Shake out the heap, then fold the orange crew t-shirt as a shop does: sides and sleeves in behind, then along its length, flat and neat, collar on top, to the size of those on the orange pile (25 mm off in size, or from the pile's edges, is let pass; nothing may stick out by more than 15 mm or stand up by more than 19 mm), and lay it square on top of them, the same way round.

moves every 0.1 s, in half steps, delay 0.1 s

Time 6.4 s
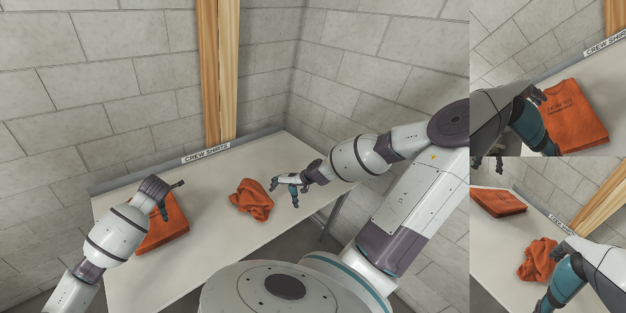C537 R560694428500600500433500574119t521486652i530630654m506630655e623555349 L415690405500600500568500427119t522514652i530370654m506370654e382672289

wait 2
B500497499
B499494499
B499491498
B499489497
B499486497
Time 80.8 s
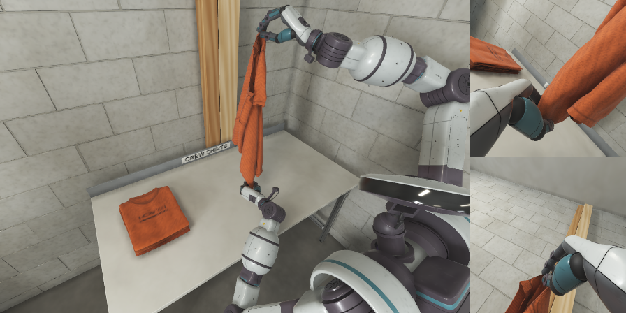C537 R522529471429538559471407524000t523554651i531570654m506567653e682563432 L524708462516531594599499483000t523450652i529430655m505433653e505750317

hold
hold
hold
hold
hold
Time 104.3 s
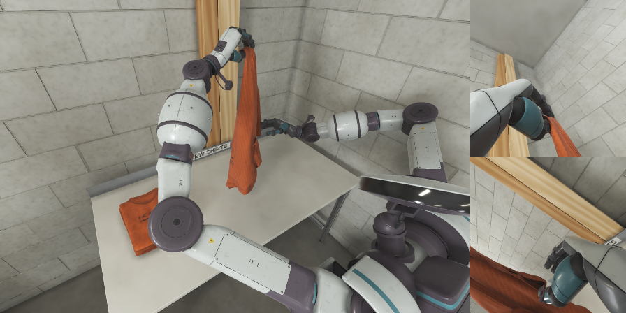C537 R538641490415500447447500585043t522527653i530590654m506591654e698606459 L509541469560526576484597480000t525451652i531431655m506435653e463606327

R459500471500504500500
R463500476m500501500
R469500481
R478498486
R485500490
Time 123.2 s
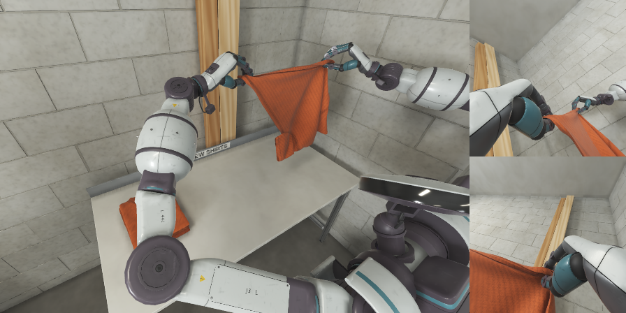C537 R598559497416538538472409529000t524550652i531569654m506567654e742579405 L507559442568542561469591472000t524450652i529430655m506435653e458610304

hold
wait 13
R491500495t500518493i498486494m500494497
R485500490t499512496i498490496m500496498
R480498486t499509497i499492497m500497498
R483498489t499506498i500494498m500498499
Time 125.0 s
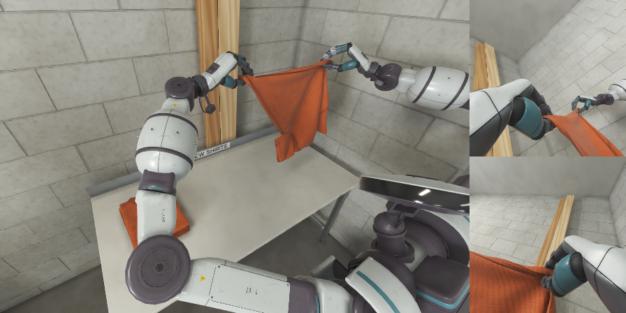C537 R596559496416538538472409529000t523549652i530569654m506567654e740577403 L507559442568542560469591472000t524450652i529430655m506435653e458610304

Rt499504499i500495499m500499500
R498500499t499503499i500496499
Rt499503499i500497499
Rt499503499
Rt499503499m500499499
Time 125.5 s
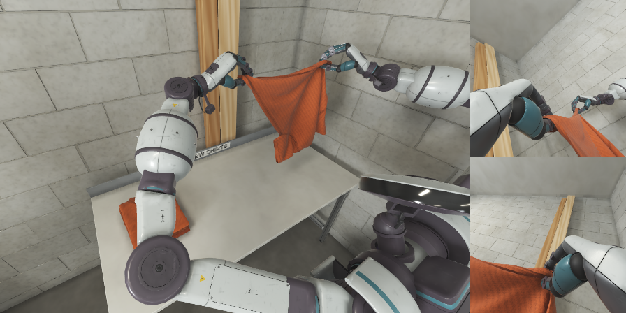C537 R594559495416538538472409529000t523547653i530568654m506567654e738573401 L507559442568542560469591472000t524450652i529430655m506435653e458610304

Rt499502500
Ri500498500
Ri500499500
hold
L500500500
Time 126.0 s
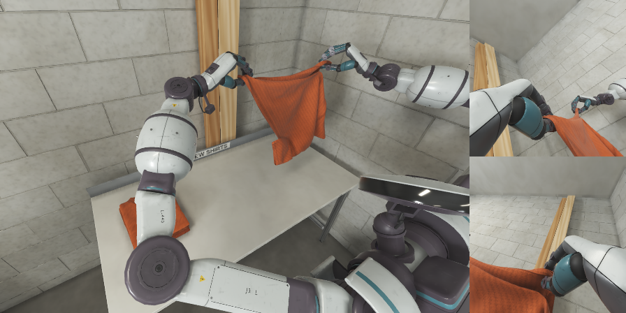C537 R594559495416538538472409529000t522547653i530568655m505566654e738573401 L507559441568542560469591472000t524450652i529430655m506435653e458610304

hold
hold
R498500499
R497500497
hold
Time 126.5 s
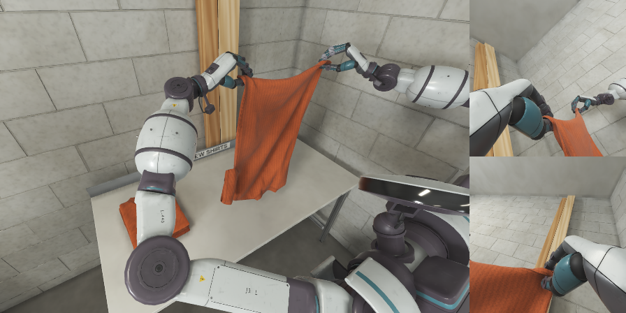C537 R594559495416538538472409529000t522547653i530568655m506566654e738573401 L507559441568542560469591472000t524450652i529430655m506435653e458610304

hold
hold
hold
hold
hold
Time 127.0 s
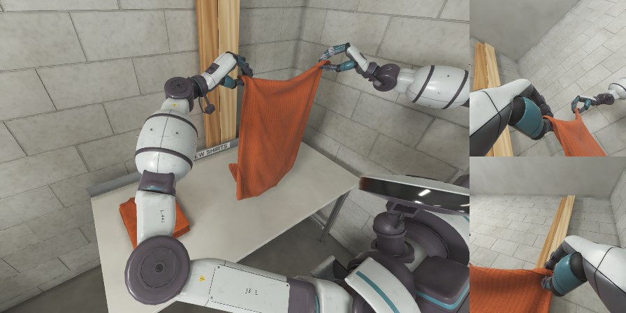C537 R593559495416538538472409529000t522547653i530568655m506566654e737572401 L507559442568542560469591472000t524450652i529430655m506435653e458610304

hold
hold
hold
hold
hold
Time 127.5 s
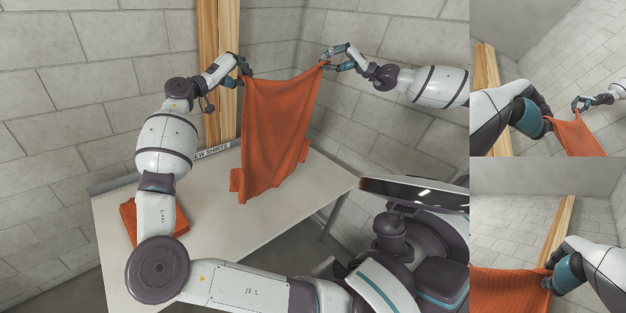C537 R593559495416538538472409529000t522547653i530568655m506566654e737572401 L507559441568542560469591472000t524450652i529430655m506435653e458610304

hold
hold
hold
hold
hold
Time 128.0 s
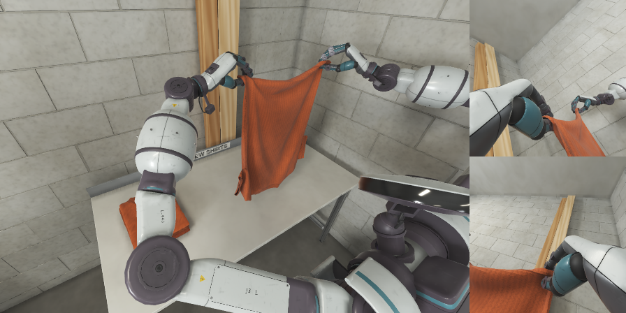C537 R593559495416538538472409529000t522547653i530568655m506566654e737572401 L507559441568542560469591472000t524450652i529430656m506435653e458610304

Rt500504499i500497499
Rt500511496i499492497m501497499
Rt501520493i499487495m501494498
R502498501t502524491i499485494m501493497
R509498505m500494497
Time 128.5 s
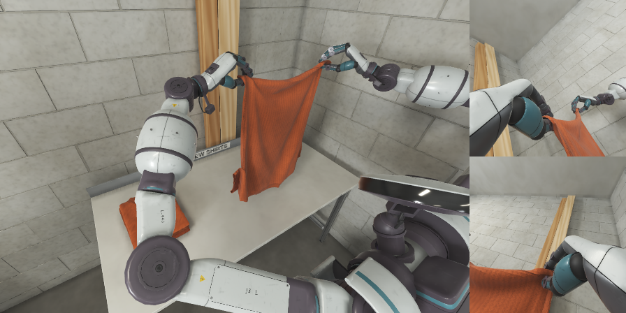C537 R593559495416538538472409529000t522549653i530567654m506565653e737572401 L507559441568542560469591472000t524450652i529430656m506435653e458610304

R517500511i499484494m500494497
R522500514
R524500515
R515500510t503524490m500493497
Ri500483493
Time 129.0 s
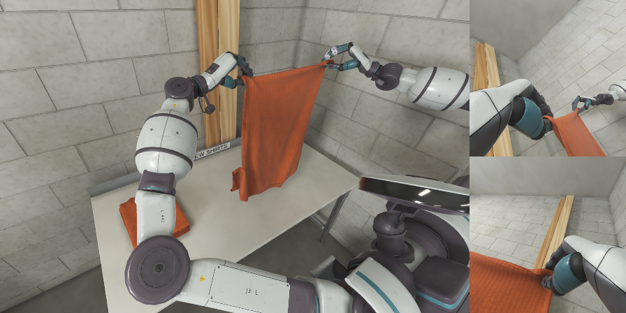C537 R598559498416538538472409529000t521549653i529567655m506564653e742579404 L507559442568542560469591472000t524450652i529430656m506435653e458610304

R498498499
Rm501494497
hold
hold
hold
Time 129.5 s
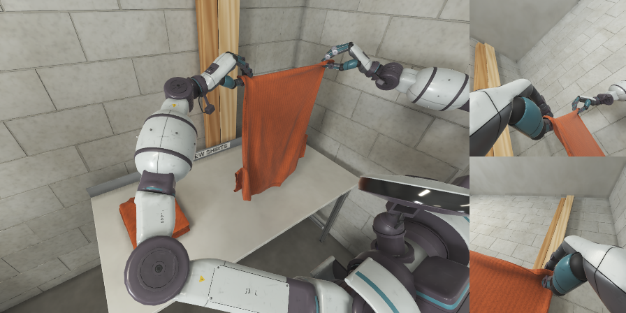C537 R598559498416538538472409529000t521549653i529567655m506564653e742580406 L506559441568542561469591472000t524450652i529430656m506435653e458610304

hold
hold
hold
hold
hold
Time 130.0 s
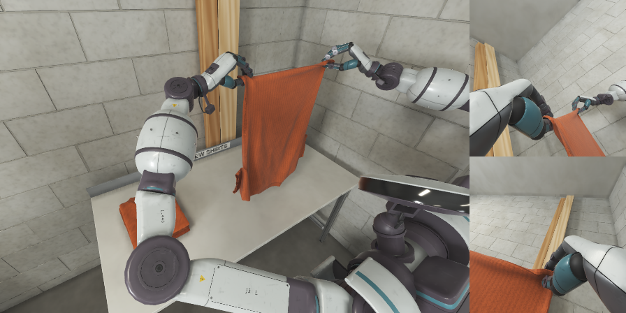C537 R598559498416538538472409529000t521549653i529567655m506564653e742580405 L507559441568542560469591472000t524450652i529430656m506435653e458610304

hold
hold
hold
hold
hold
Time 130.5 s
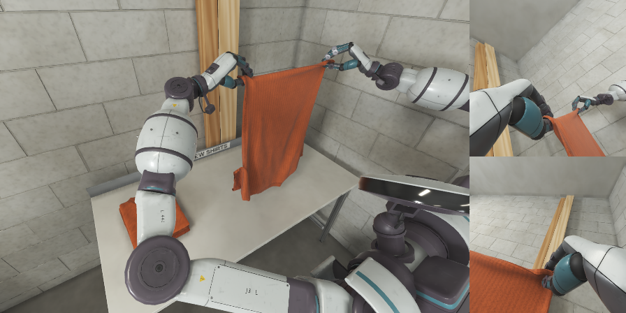C537 R598559498416538538472409529000t521549653i529567655m506564653e742580405 L507559442568542560469591472000t524450652i529430656m506435653e458610304

hold
hold
hold
hold
hold
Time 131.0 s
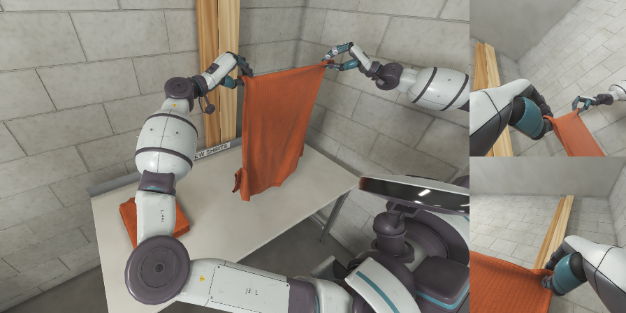C537 R598559498416538538472409529000t521549653i529567655m506564653e742580405 L507559442568542560469591472000t524450652i529430656m506435653e458610304

hold
hold
hold
hold
hold
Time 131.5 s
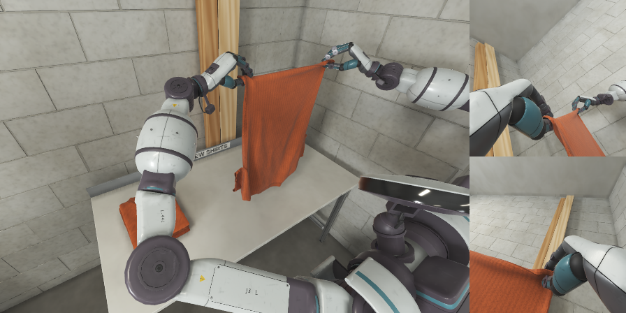C537 R598559498416538538472409529000t521549653i529567655m506564653e742580405 L507559442568542560469591472000t524450652i529430656m506435653e458610304

hold
hold
hold
hold
hold
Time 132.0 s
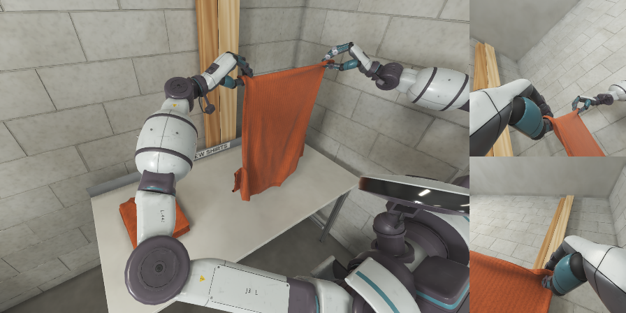C537 R598559498416538538472409529000t521549653i529567655m506564653e742580405 L507559442568542560469591472000t524450652i529430656m506435653e458610304

hold
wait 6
B493500500
B479500500
B462500500
B450500499
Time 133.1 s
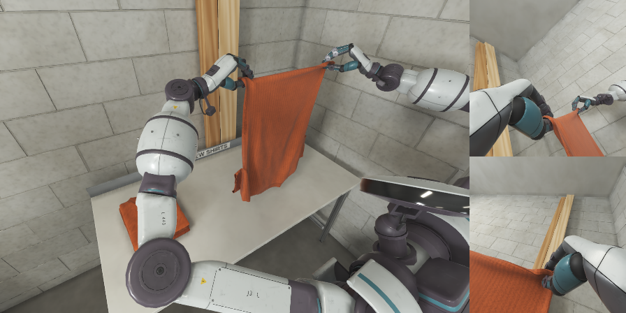C537 R599560496416539538472409530000t521549653i529567655m506564653e744581403 L508560440568542560469591471000t524450652i529430656m506435653e460610302

B443500499
B442500499
B448500500
B459500500
B474500500
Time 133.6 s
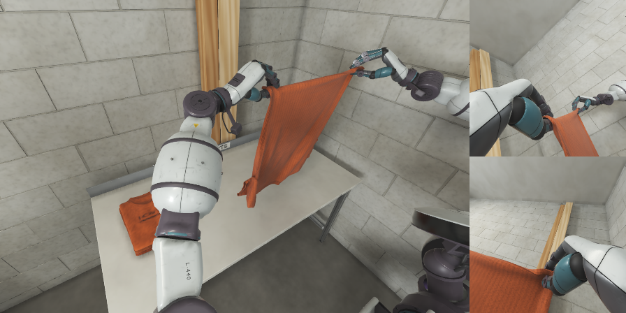C537 R617558468416538539472408529000t521549653i529567655m506564653e759580379 L526558412567542561468591472000t524450652i529430656m506435653e475610278

B489500500
R494506510
hold
hold
hold
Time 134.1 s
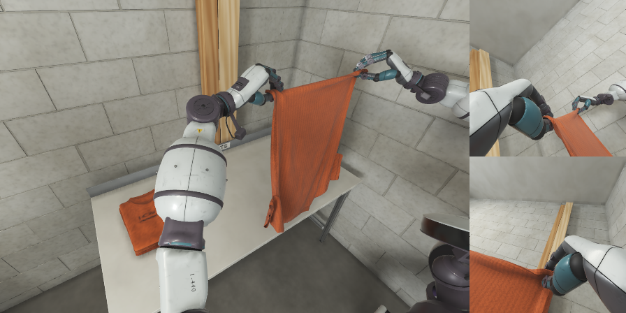C537 R618559466416538538472409530000t521549653i529567655m506564653e762580373 L526559410568542560469591472000t524450652i529430656m506435653e478610273

hold
hold
hold
hold
hold
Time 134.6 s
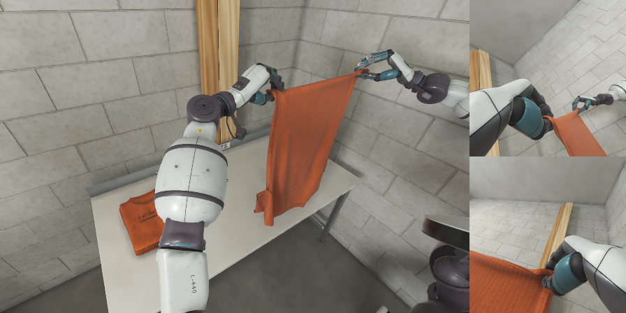C537 R618559465416538538472409529000t521549653i529567655m506564653e762580373 L527558409568542560468591472000t524450652i529430656m506435653e478610273

hold
hold
hold
hold
hold
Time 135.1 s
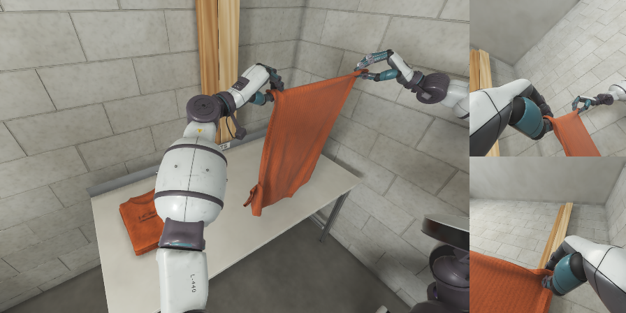C537 R618559465416538538472409529000t521549653i529567655m506564653e762580373 L527559409568542560468591472000t524450652i529430656m506435653e478610273

hold
hold
R510504485498498499500 L510504485500502503500
R520510473497496497500 L522510471502504507500
R527512468494496498500e549618557 L527510465504506508500
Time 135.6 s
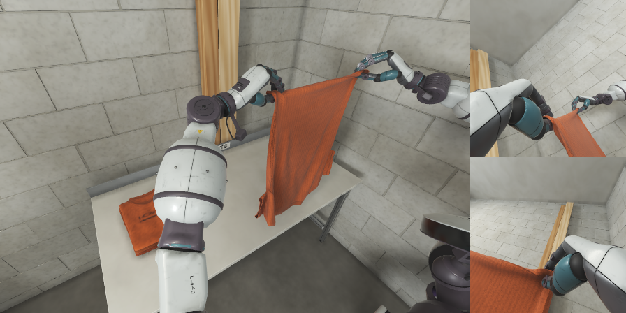C537 R619560464416539537471409530000t521549653i529567655m506564653e764582373 L528560408568543560467590472000t524450652i529430656m506435653e478610272

R529508469494496498500e542632567 L527510468502506507500e493518486
R529512475494496498500e531612550 L525512471500506506500e491522489
R526516467495494496500e525586529 L524516468501508508500e496516486
R530522452494492495500 L529522451504510511500e498508475
R538526443491490495500 L538528443504512514500e497510469
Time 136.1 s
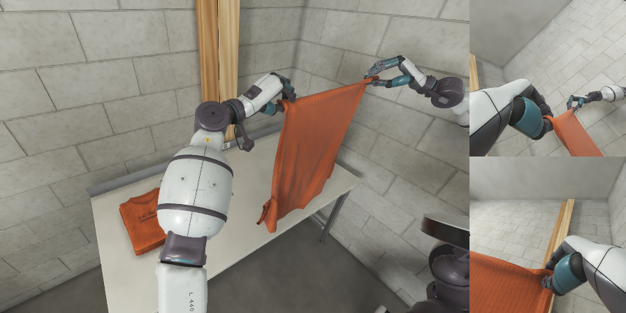C537 R626563455416543532467411533000t521549653i529567655m506564653e774608384 L535563399568546557459588477000t524450652i529430656m506435653e477614268

R539532451490490494500 L538532449505512515500
R528536466488490492500 L528534466503512515500
R513542485489492491500 L513540485502510513500
R501544498489496491500 L501544498501506508500
R496544502491498489500 L497548500501502508500
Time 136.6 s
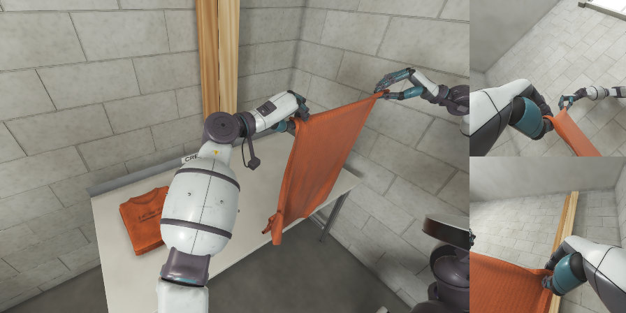C537 R633573445416550522460416538000t521549653i529567655m506564653e778628387 L542572389566552554447583484000t524450652i529430655m506436653e476617262

R498544499492498491500 L498548499499500507500
R501548498492500491500 L501548496499500507500
R502552501492500491500 L501552498499498507500
R500554503492500491500 L502556501500498506500
R497558503492500491500 L499558502500500506500e499512483
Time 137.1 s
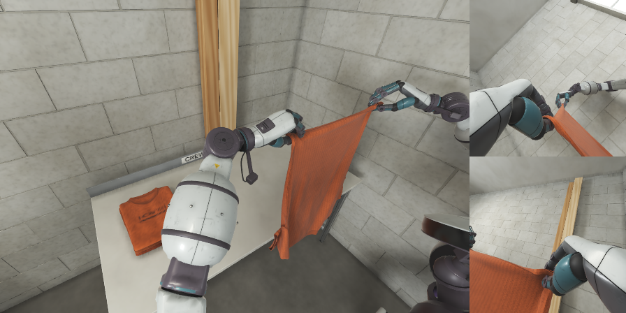C537 R633586445420558517454423544000t521549653i529567655m506564653e779634389 L542586389563556554442580484000t524450652i529430655m506436653e475622259

R497560500492500491500 L500562500499500507500e499512486
R499562502492500491500 L498562499501498508500
R502564501492500491500 L501566498501498508500
R500568500492500491500 L500568500499500507500
R499570502492500491500 L500572500499500507500
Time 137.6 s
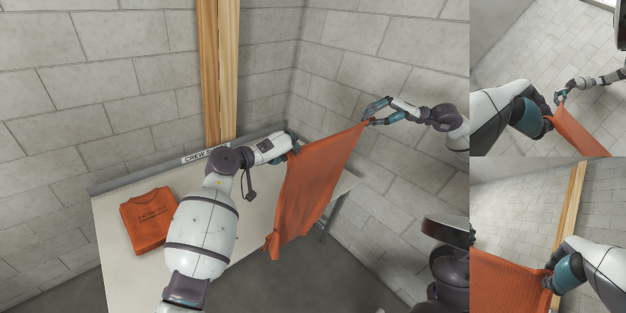C537 R633602445425565513448430549000t521549653i529567655m506564653e779645391 L542603389559559555438577484000t524450652i529430655m506436653e474627255

R497574503491500489500 L499574502500498506500
R499574502492500491500 L500576500500498506500
R500576500492500491500 L501578498499500507500e499518486
R502582501492500491500 L500580500499500507500e499518486
R500584503492500491500 L500582500501498508500e499520486
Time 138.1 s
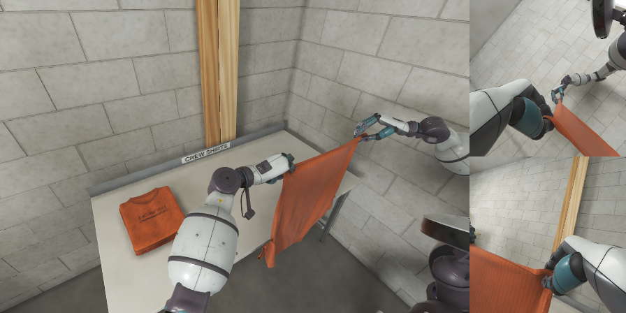C537 R632622445430571508443438554000t521549653i529567655m506564653e777659392 L542623389555562556434573484000t524450652i529430655m506436653e473633252

R499586502492500491500 L500586500e499522486
R497588500492500488500 L500590497500500506500
R499592502491500489500 L498594499499500507500
R499590502492500491500 L500592500499498507500
R499586502494500492500 L502586501499498507500
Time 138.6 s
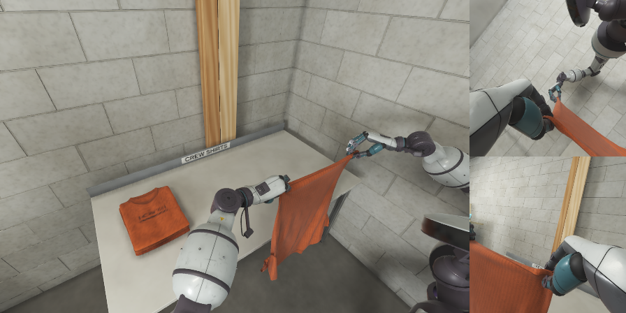C537 R632646445436577502439447559000t521549653i529567655m506564653e776674391 L542646389551564557430570484000t524450652i529430655m506436653e472640249

R499578502494500492500 L500576500
R502564501495500493500e503522487 L500562497500500506500
R500546500497500495500e502514491 L498546499
R500522500e500506497 L498524499
hold
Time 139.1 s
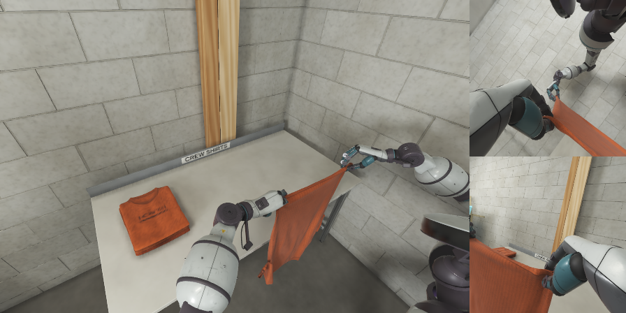C537 R632663445440580498436453561000t521549653i529567655m506564653e776683388 L542663389548566558427567484000t524450652i529430655m506436653e472645248

hold
hold
hold
hold
R502498501
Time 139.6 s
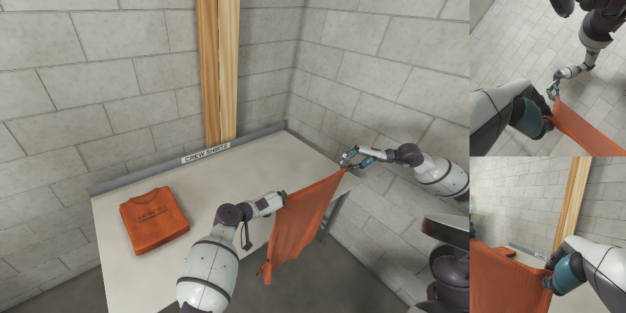C537 R632663445440580498436453561000t521549653i529567655m506564653e775683388 L542663389548566558427567484000t524450652i529430655m506436653e472646248

hold
hold
R502500501
hold
hold
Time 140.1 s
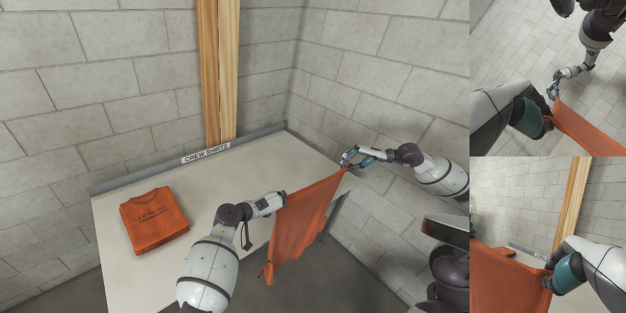C537 R633663445440580499436453561000t521549653i529567655m506564653e775683388 L542663389548566558427567484000t524450652i529430655m506436653e472646248

hold
hold
hold
hold
R496510505 L496510505
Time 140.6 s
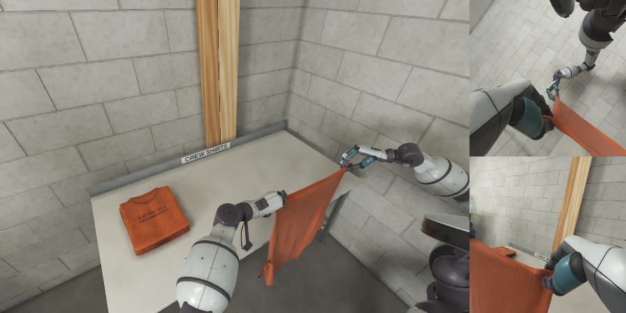C537 R633663445440580499436453561000t521549653i529567655m506564653e775684388 L542663389548566558427567484000t524450652i529430655m506436653e472646248

R492524512500502500500 L491524513500500503500
R488536521501504498500 L486536522
R482544527501504498500 L484542525500498503500e496500520
R480546530501504498500e502472510 L481548529500498503500e499504523
R478550532501504498500e501466511 L478550532500498506500
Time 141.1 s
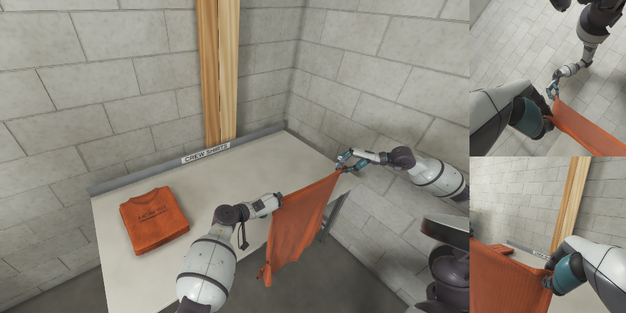C537 R630672450441581500437454562000t521549653i529567655m506564653e775682389 L539672394546567558426566483000t524450652i529430655m506436653e472647251

R476548532503506497500e497466516 L477550533500498506500
R476550535501506498500e488480521 L476550535500498506500
R476548535501506498500e482506521 L475550536
R476548537501506498500 L477548536502498504500
R475546536503506500500 L477546536500498506500
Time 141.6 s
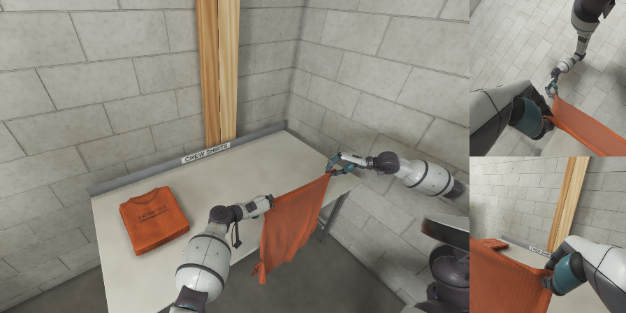C537 R624685459443582504439455564000t521549653i529567655m506564653e774676393 L533685403543568559424563483000t524450652i529430655m506436653e471650260

R473544538504506498500 L476542537500498506500
R473542538503506497500 L473542538500498506500
R473542538501506498500 L473542538502498504500
R473540538501506498500 L473540538502498504500
R475540539503506497500 L475538539502498504500
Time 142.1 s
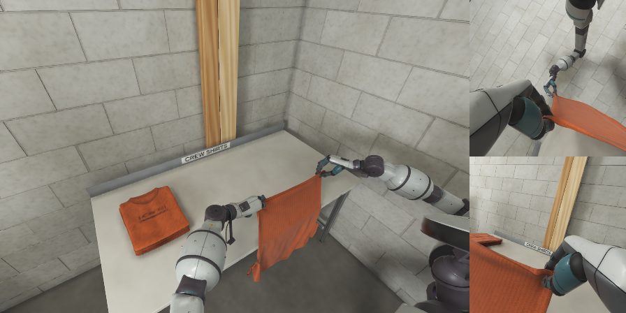C537 R617696469445583507441455567000t521549653i529567655m506564653e764692399 L527696413540569560422560483000t524450652i529430655m506436653e471654269

R474536540503506497500 L474536540500498506500
R472536542503506497500 L474536540
R472534542500506494500 L472536542500498503500
R469532542498506493500 L472536542
R468530544496506492500 L471532544499498502500e507510545
